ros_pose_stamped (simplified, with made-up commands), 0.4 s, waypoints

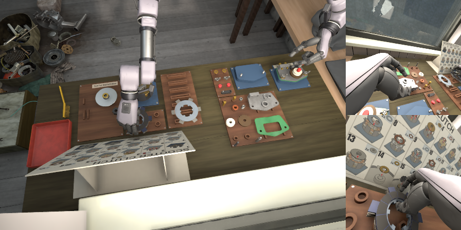R 509 -443 33, 18 -1 -98, 95 -27 17, 16, tips 15 24 124, 22 68 125, 5 44 74, -11 40 66, -27 38 59. L 377 219 183, 0 -78 -62, -100 0 0, 16, tips 15 -25 124, 22 -68 125, 5 -43 74, -11 -40 66, -27 -37 60. Base. Camera 831 -335 814, -41 6 -91, 15 99 0
right_pose: {position: {x: 0.5095, y: -0.4428, z: 0.0329}, orientation: {x: 0.795, y: 0.600, z: 0.069, w: 0.057}}
right_gripper: {position: 0.0164}
right_thumb: {thumb_x: 0.0152, thumb_y: 0.0245, thumb_z: 0.1241}
right_index: {index_x: 0.0224, index_y: 0.0681, index_z: 0.1255}
right_middle: {middle_x: 0.0050, middle_y: 0.0437, middle_z: 0.0739}
right_ring: {ring_x: -0.0113, ring_y: 0.0401, ring_z: 0.0658}
right_little: {little_x: -0.0271, little_y: 0.0379, little_z: 0.0590}
left_pose: {position: {x: 0.3773, y: 0.2191, z: 0.1834}, orientation: {x: 0.639, y: -0.635, z: 0.307, w: 0.307}}
left_gripper: {position: 0.0159}
left_thumb: {thumb_x: 0.0147, thumb_y: -0.0248, thumb_z: 0.1242}
left_index: {index_x: 0.0224, index_y: -0.0682, index_z: 0.1251}
left_middle: {middle_x: 0.0050, middle_y: -0.0432, middle_z: 0.0740}
left_ring: {ring_x: -0.0113, ring_y: -0.0400, ring_z: 0.0657}
left_little: {little_x: -0.0270, little_y: -0.0375, little_z: 0.0599}
base: {forward: 0.0000, left: 0.0000, turn_left: 0.000}

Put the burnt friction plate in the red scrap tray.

right_pose: {position: {x: 0.5095, y: -0.4429, z: 0.0332}, orientation: {x: 0.795, y: 0.600, z: 0.069, w: 0.057}}
right_gripper: {position: 0.0089}
right_thumb: {thumb_x: 0.0151, thumb_y: 0.0294, thumb_z: 0.1241}
right_index: {index_x: 0.0222, index_y: 0.0616, index_z: 0.1255}
right_middle: {middle_x: 0.0050, middle_y: 0.0433, middle_z: 0.0734}
right_ring: {ring_x: -0.0115, ring_y: 0.0401, ring_z: 0.0659}
right_little: {little_x: -0.0274, little_y: 0.0378, little_z: 0.0587}
left_pose: {position: {x: 0.3774, y: 0.2191, z: 0.1834}, orientation: {x: 0.639, y: -0.635, z: 0.307, w: 0.307}}
left_gripper: {position: 0.0164}
left_thumb: {thumb_x: 0.0148, thumb_y: -0.0246, thumb_z: 0.1242}
left_index: {index_x: 0.0221, index_y: -0.0674, index_z: 0.1250}
left_middle: {middle_x: 0.0050, middle_y: -0.0432, middle_z: 0.0741}
left_ring: {ring_x: -0.0115, ring_y: -0.0399, ring_z: 0.0658}
left_little: {little_x: -0.0272, little_y: -0.0381, little_z: 0.0594}
base: {forward: 0.0000, left: -0.0002, turn_left: 0.000}
